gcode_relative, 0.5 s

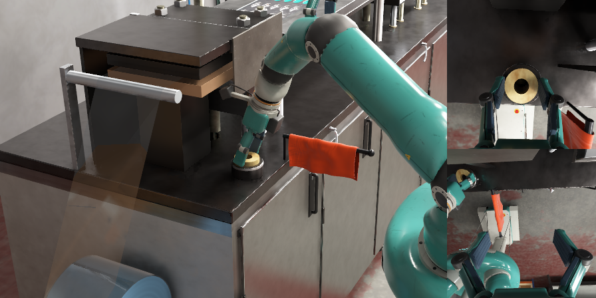R 523 -307 301, 0 0 -100, 0 -100 0, 96. L 605 -97 50, 34 0 -94, 0 -100 0, 53. Camera -138 1223 783, 47 -77 -43, -86 -51 -4

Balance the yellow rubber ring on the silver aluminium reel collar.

T2 G91 G1 X0.6 Y0.0 Z-0.1 A0.0 B0.0 C0.0 S72.4
